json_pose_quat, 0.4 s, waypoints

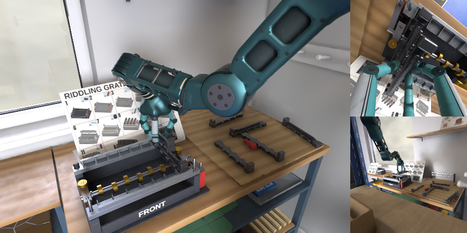R 424 271 161, 5 1 -100, -33 94 -1, 24, tips 0 -31 153, 13 8 149, -13 8 149. Base. Camera -205 324 562, 87 -15 -46, -18 -98 -1
{"arm": {"position": [0.424, 0.271, 0.161], "rotation": [0.026, -0.167, 0.986, 0.000], "gripper": 0.024, "thumb": [0.000, -0.031, 0.153], "index": [0.013, 0.008, 0.149], "middle": [-0.013, 0.008, 0.149]}, "base": [0.000, 0.000, 0.000]}

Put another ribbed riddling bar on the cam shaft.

{"arm": {"position": [0.375, 0.314, 0.143], "rotation": [0.028, -0.168, 0.985, 0.003], "gripper": 0.011, "thumb": [0.000, 0.004, 0.135], "index": [0.003, -0.011, 0.139], "middle": [-0.002, -0.010, 0.138]}}
